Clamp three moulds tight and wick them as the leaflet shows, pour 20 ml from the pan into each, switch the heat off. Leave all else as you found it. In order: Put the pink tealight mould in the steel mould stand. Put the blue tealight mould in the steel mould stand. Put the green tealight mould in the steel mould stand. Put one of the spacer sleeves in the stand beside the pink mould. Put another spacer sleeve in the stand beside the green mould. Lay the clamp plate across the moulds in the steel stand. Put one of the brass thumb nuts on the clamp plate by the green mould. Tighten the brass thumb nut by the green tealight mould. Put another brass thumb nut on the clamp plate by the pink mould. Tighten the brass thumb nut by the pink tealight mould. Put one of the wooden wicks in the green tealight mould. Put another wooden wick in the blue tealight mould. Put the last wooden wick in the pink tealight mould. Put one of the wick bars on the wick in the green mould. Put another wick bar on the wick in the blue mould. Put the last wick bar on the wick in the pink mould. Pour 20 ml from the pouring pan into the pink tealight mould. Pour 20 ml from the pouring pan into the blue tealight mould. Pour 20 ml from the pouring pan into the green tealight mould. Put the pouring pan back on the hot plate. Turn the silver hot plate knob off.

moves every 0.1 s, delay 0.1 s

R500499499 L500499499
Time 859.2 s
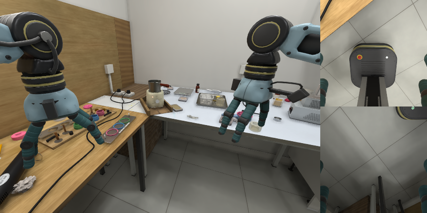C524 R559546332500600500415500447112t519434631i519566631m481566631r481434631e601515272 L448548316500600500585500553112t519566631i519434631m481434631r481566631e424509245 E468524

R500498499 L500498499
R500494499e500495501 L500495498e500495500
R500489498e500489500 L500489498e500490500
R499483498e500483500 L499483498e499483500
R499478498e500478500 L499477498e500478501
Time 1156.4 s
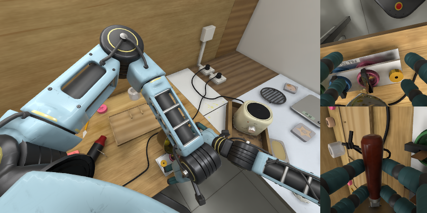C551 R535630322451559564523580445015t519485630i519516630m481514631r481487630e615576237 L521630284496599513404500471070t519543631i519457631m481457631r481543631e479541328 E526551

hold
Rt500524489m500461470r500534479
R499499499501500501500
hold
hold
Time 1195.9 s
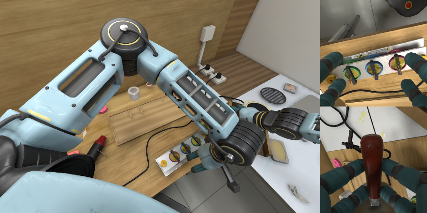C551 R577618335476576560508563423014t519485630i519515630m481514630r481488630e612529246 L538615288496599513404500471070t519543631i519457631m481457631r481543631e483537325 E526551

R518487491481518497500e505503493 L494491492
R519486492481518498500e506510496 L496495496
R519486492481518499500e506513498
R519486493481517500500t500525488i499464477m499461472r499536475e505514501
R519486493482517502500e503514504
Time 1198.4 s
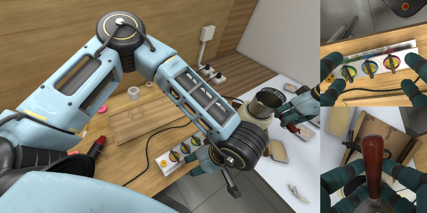C551 R615601320499600507401500490014t519485630i519515630m481514630r481487630e616531240 L536612286495599513404499471070t519543631i519457631m481457631r481543631e482534325 E526551

R501499500501506499500
hold
hold
hold
R499502499501500501500
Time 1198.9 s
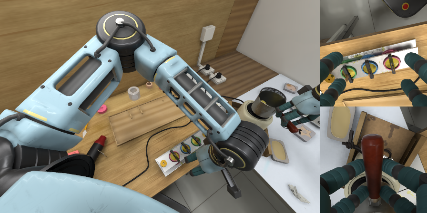C551 R616601320501600508400501497014t519485630i519515630m481514630r481487630e616531240 L536612286495599513404499471070t519543631i519457631m481457631r481543631e482534325 E526551

R499507499501499502500
R499511499
R499512500
R499510500500499501500
R499506500
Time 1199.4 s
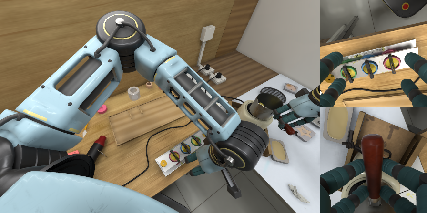C551 R616605320499600508400499496014t519485630i519515630m481514630r481487630e616534241 L536612286495599513404499471070t519543631i519457631m481457631r481543631e482534325 E526551

R499503499
hold
hold
hold
hold
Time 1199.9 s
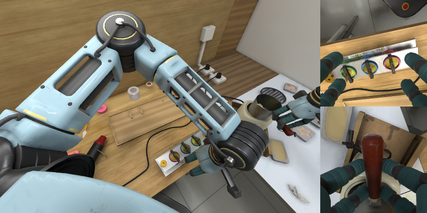C551 R616606320498600508400498496014t519485630i519515630m481514630r481487630e617534241 L536612286495599513404499471070t519543631i519457631m481457631r481543631e482534325 E526551

hold
hold
hold
hold
Rt500519492i499471484m500469481r499529482
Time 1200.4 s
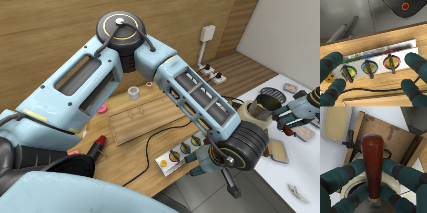C551 R616606320498600508400498496014t519485630i519515630m481514630r481487630e617534241 L536612286495599513404499471070t519543631i519457631m481457631r481543631e482534325 E526551

Rt500506498i500489496m500488495r500511495
Rt500499500i500501500m500501500r500499500
Rt500497500i500503500m500503500r500497500
Rt500495500i500505500m500504500r500495500
Rt500488500i500512500m500512500r500485500
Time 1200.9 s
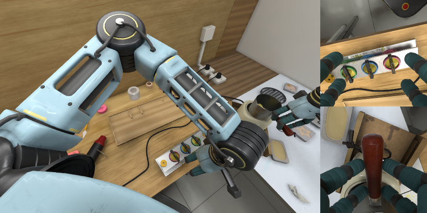C551 R616606320498600508400498496019t519482630i519518630m481517631r481485631e617534241 L536612286495599513404499471070t519543631i519457631m481457631r481543631e482534325 E526551

Ri500513500r500487500
Rt500494500i500509500m500508500r500491500
Ri500502500
hold
hold
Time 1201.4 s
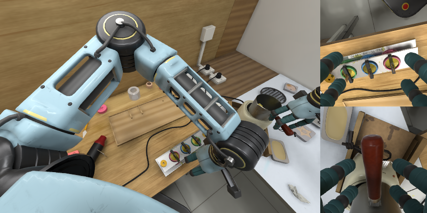C551 R616606320498600508400498496041t519472630i519529631m481528631r481472631e617534241 L536612286495599513404499471070t519543631i519457631m481457631r481543631e482534325 E526551

hold
hold
R498497499
R498493499
R498485499
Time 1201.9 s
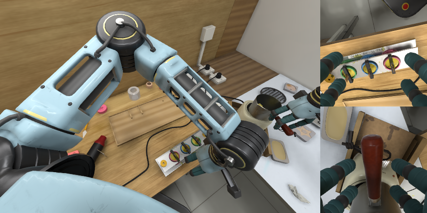C551 R616606320498600508400498496040t519472630i519528631m481528631r481472631e617534241 L536612286495599513404499471070t519543631i519457631m481457631r481543631e482534325 E526551

R497478499
R492473499502502501500e499489495
R485472498504504503500e500487490
R473479496508507505500e504492484
R464488495511510508500e507497478
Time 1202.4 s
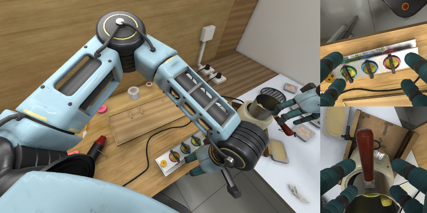C551 R613597320497599511400497499040t519472630i519528631m481528631r481472631e617531238 L536612286495599513404499471070t519543631i519457631m481457631r481543631e482534325 E526551

R458498494514512510500
R455506493515513511500
R458516493516514512500
R464525493517514512500
R472535493517514512500
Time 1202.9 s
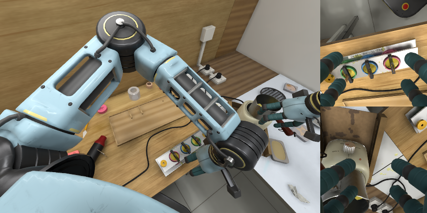C551 R597599318488594533403482515039t519472630i519528631m481528631r481472631e620532228 L536612286495599513404499471070t519543631i519457631m481457631r481543631e482534325 E526551

R478543493517515512500e509532479
R482548494518515513500e508538480
R486550494518515513500e506541482
R491549494518514513500
R498546494518514512500
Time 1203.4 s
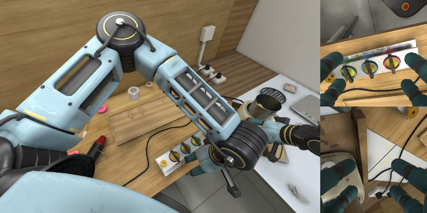C551 R589619317483577561414458529039t519472630i519528631m481528631r481472631e624548218 L536612286496599513404500471070t519543631i519457631m481457631r481543631e482534325 E526551

R509543495518514512500
R519539496518514512500
R526535497516513511500
R529531496514512510500
R524524497511509507500
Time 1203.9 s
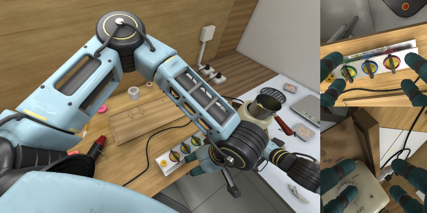C551 R595633317486559580428439532039t519472630i519528631m481528631r481472631e623561211 L536612286496599513404500471070t519543631i519457631m481457631r481543631e482534325 E526551

R519517496508507505500
R511509497
hold
hold
hold
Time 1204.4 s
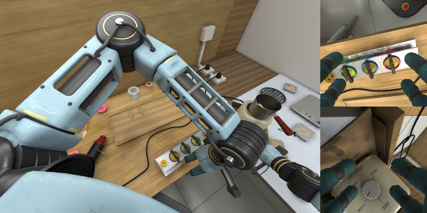C551 R601639317488551586434432531039t519472630i519528631m481528631r481472631e620572205 L536612286495599513404500471070t519543631i519457631m481457631r481543631e482534325 E526551

R499500500
hold
R500500502
R501500505
R503500510
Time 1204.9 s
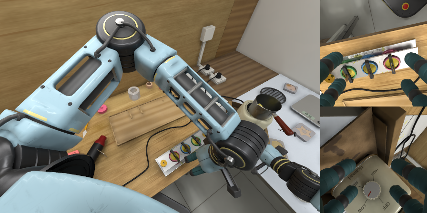C551 R602639317489550586434432531039t519472630i519528631m481528631r481472631e620572205 L536612286495599513404499471070t519543631i519457631m481457631r481543631e482534325 E526551

R506502516
R508502520
R508502520
R507501515
R504500510
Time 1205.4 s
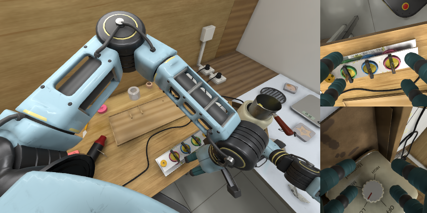C551 R605640324488550586434432531039t519472630i519528631m481528631r481472631e620573211 L536612286495599513404499471070t519543631i519457631m481457631r481543631e482534325 E526551

R502500505
R500500502
hold
hold
hold
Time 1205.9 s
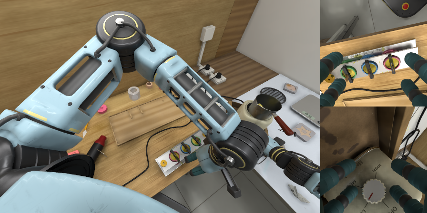C551 R606640326489550586434432531039t519472630i519528631m481528631r481472631e620573214 L536612286495599513404499471070t519543631i519457631m481457631r481543631e482534325 E526551

Rt500509500i500491500m500495500r500505500
hold
Rt500504500i500496500
Rt500503500i500496500m500495500r500505500
Rm500495500r500505500
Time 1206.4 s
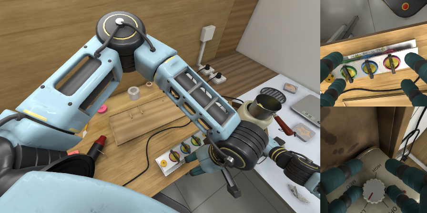C551 R606640326489551586434432531025t519479631i519521631m481523631r481477631e620573214 L536612286495599513404499471070t519543631i519457631m481457631r481543631e482534325 E526551

Rt500500501i500500501m500498500r500502500
Rt500502499i500496498m500495498r500505498
Rt500507498i500488496m500487496r500513496
Rt500512495i500480492m500479492r500520492
Rt500511496i500483493m500478492r500521492
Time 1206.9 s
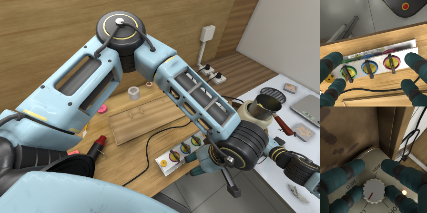C551 R606640326489551586434432531007t519487629i519510628m481521631r481480630e620573214 L536612286495599513404499471070t519543631i519457631m481457631r481543631e482534325 E526551

Rt500505498i500491496m500481493r500518493
Rt500491504i500514506m500498501r500501501
Ri500515506m500497501r500502501
hold
R498499500499500499500m500495499
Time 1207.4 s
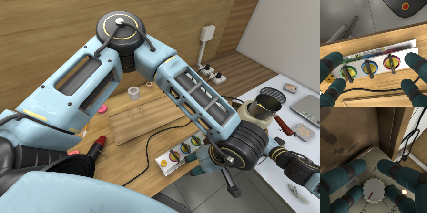C551 R606640326489550586434432531015t519483630i519514630m481522632r481479632e620573214 L536612286495599513404499471070t519543631i519457631m481457631r481543631e482534325 E526551

R498500500498500497500r500504500
R499500500497500493500m500494498r500505499
R499500500495500488500
R499500500493500484500m500493498r500506498
R499500500491500482500
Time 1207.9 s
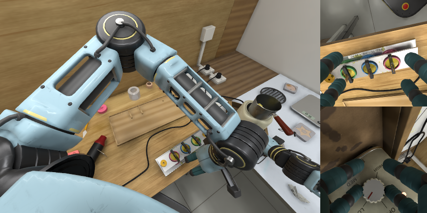C551 R606640326494555583428440534020t519482631i519518631m481521632r481479632e621571215 L536612286495599513404499471070t519543631i519457631m481457631r481543631e482534325 E526551

R499500500491500481500m500493498r500507498
R500500500490500480500m500492498
R500500500490500480500e500487522
R500500499490500480500m500491498r500508498
R500499499490500480500
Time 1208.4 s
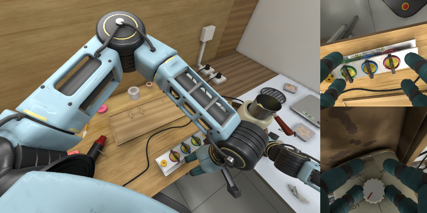C551 R607641326511565575415467541020t519482631i519518631m481521632r481479632e622565222 L536612286495599513404499471070t519543631i519457631m481457631r481543631e482534325 E526551

R500499499490500480500r500509497
R500499500490500480500m500490497
R499499500490500480500m500489497
R499499500491500480500r500509497
R499499500491501480500m500488497
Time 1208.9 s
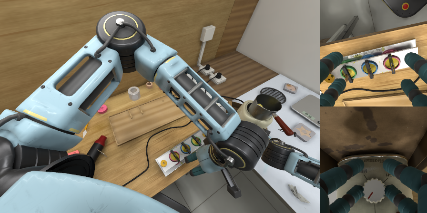C551 R607641325530569566410499543020t519482631i519518631m481521632r481480632e621562231 L536612286495599513404499471070t519543631i519457631m481457631r481543631e482534325 E526551

R500499499491501479500
R500499499491501480500m500488496e489499528
R500499499491500480500m500487496r500510496
R499499500491500480500
R499499500490500480500r500511496
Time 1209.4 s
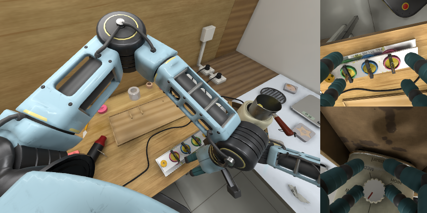C551 R608641325551565556414531541020t519482631i519518631m481521632r481480631e618562241 L536612286495599513404499471070t519543631i519457631m481457631r481543631e482534325 E526551

R499499499490501480500m500486495
R499499499491501480500
R499499499492500481500m500485495
R500498499493500484500r500512496
R500498499495500488500
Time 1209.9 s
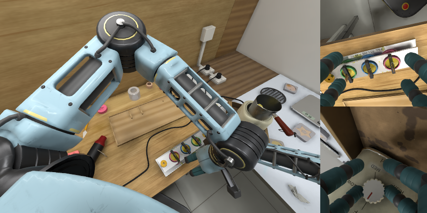C551 R609641325568555548427560534020t519482631i519518631m481520631r481480631e612564251 L536612286495599513404499471070t519543631i519457631m481457631r481543631e482534324 E526551

R499499499496501492500m500485495r500513496
R499499499
Rm500484495
Rr500514496
hold
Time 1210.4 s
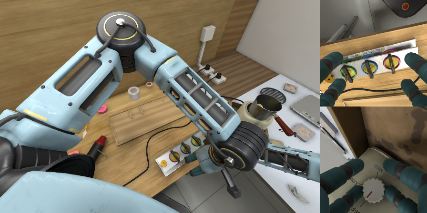C551 R609640325573551545433567532020t519482631i519518631m481520631r481480631e609565255 L536612286495599513404500471070t519543631i519457631m481457631r481543631e482534324 E526551

Rm500484495
Rt500493500i500506500m500490496r500508497
Rt500490500i500510500m500495496r500504497
Rm500496497r500502497
Rm500497497r500501497
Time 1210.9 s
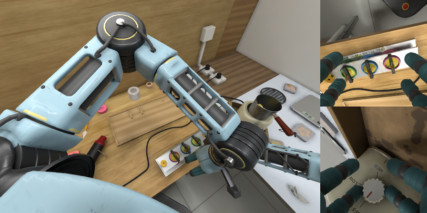C551 R609640325573551545433567532034t519474631i519525631m481521630r481479631e609565255 L536612286495599513404499471070t519543631i519457631m481457631r481543631e482534324 E526551

Ri500502500m500498498r500500498
Rm500499499r500499499
Rm500501500r500498500
Rm500501500r500497501
Rm500502501r500495502
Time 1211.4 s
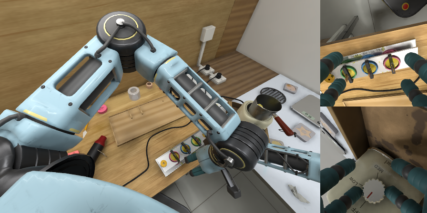C551 R609640325573551545433567532040t519472631i519528631m481522629r481477629e609565255 L536612286495599513404500471070t519543631i519457631m481457631r481543631e482534325 E526551

Rm500503501r500495502
Rm500505501
R499499499m500504501
R498499497m500503501
R496498492
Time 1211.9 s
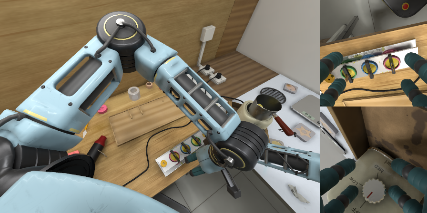C551 R609640324573551545433567532040t519472631i519528631m481527630r481473631e609565255 L536612286495599513404499471070t519543631i519457631m481457631r481543631e482534325 E526551

R493497487
R491496481e504497496
R489495476e505496495
R488495475
R488495476
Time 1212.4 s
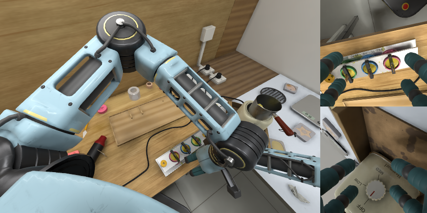C551 R606639318573551545433567532040t519472631i519528631m481528631r481472631e610564253 L536612286495599513404499471070t519543631i519457631m481457631r481543631e482534325 E526551

R491496481
R493498486
hold
hold
R499499499
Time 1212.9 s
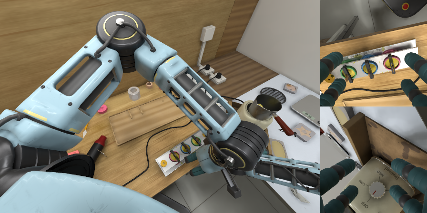C551 R603638311573551545433567532040t519472631i519528631m481528631r481472631e612564251 L536612286495599513404499471070t519543631i519457631m481457631r481543631e482534325 E526551

hold
hold
hold
hold
hold
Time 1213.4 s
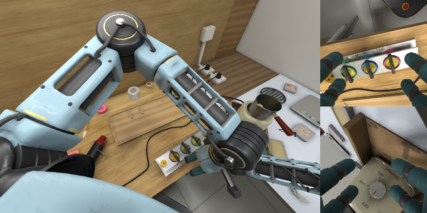C551 R602638311573551545433567532040t519472631i519528631m481528631r481472631e612564251 L536612286495599513404499471070t519543631i519457631m481457631r481543631e482534325 E526551

hold
hold
hold
hold
hold
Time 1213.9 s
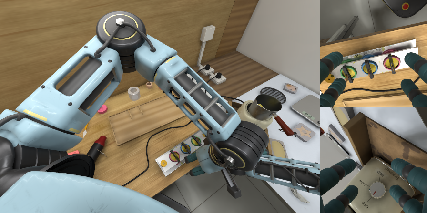C551 R603638311573551545433567532040t519472631i519528631m481528631r481472631e612564251 L536612286495599513404499471070t519543631i519457631m481457631r481543631e482534325 E526551

hold
hold
hold
hold
hold
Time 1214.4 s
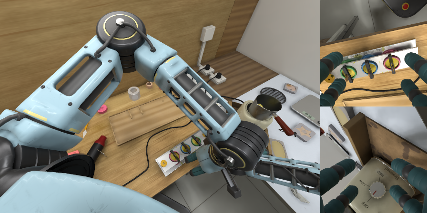C551 R603638311573551545433567532040t519472631i519528631m481528631r481472631e612564251 L536612286495599513404499471070t519543631i519457631m481457631r481543631e482534325 E526551

done
